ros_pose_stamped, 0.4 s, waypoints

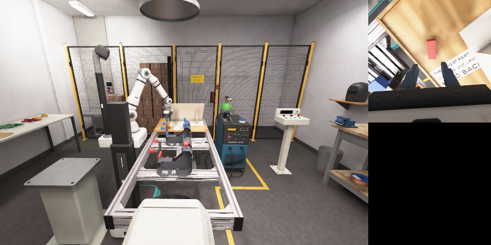R 335 -322 150, 0 -1 -100, 86 -51 0, 46. Base. Camera -1298 -544 638, 95 3 -30, 3 -100 0
pose: {position: {x: 0.3354, y: -0.3221, z: 0.1495}, orientation: {x: 0.868, y: 0.497, z: -0.004, w: 0.002}}
gripper: {position: 0.0463}
base: {forward: 0.0000, left: 0.0000, turn_left: 0.000}

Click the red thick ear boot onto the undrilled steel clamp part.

pose: {position: {x: 0.3540, y: -0.3088, z: 0.1169}, orientation: {x: 0.870, y: 0.494, z: -0.002, w: 0.005}}
base: {forward: 0.0000, left: -0.0001, turn_left: 0.000}
